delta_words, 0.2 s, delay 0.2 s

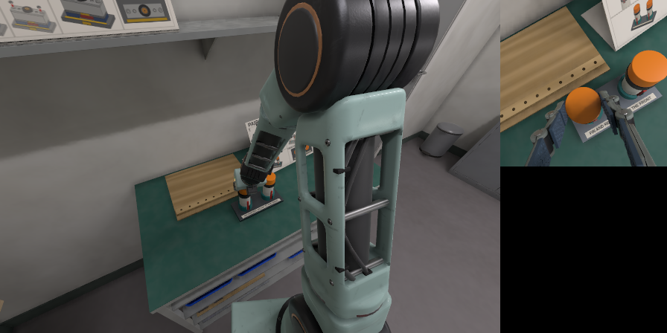R -20 578 493, -12 86 50, 98 1 22, 53. Base. Camera 734, 0 69 72, 100 0 0

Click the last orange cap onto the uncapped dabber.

R down 7 away 1 tipaway 0 close 9
